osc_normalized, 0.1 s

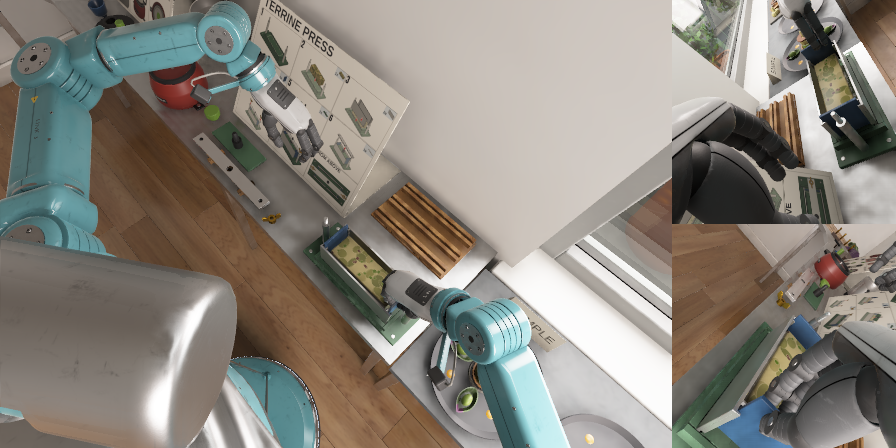R 446 -90 108, 8 7 -99, -2 100 7, 0, tips 15 40 124, 24 54 125, 7 54 125. L 485 236 202, 0 0 -100, -33 94 0, 40, tips 15 -19 124, 24 -74 125, 7 -74 125. Base. Camera 233 -136 788, 31 31 -90, 73 -68 2

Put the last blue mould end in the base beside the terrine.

[0.000, 0.000, -0.016, 0.000, 0.000, 0.000, 1.00, 0.000, 0.000, 0.000, 0.000, 0.000, 0.000, 0.000, 0.000, 0.000, 0.000, 0.000, 0.000, 0.000, 0.000, 0.000, 0.16, 0.000, 0.000, 0.000, 0.000, 0.000, 0.000, 0.000, 0.000, 0.000, 0.000, 0.000, 0.000]
